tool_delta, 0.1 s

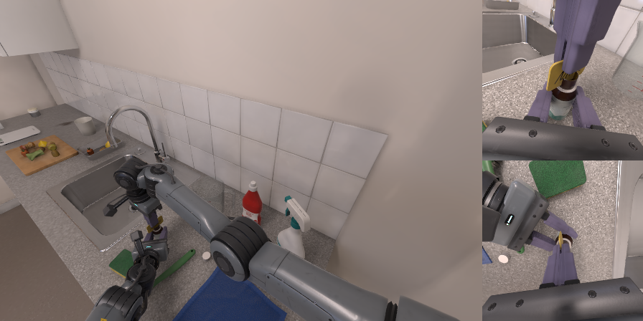R -295 569 421, 0 100 0, -83 0 55, 1. L -294 639 426, -15 34 93, 99 0 16, 34. Base. Camera 693, 0 60 80, 100 0 0

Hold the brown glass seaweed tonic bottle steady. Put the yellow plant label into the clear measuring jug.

R500501486500500499499 L485499503499496500466 B500500500
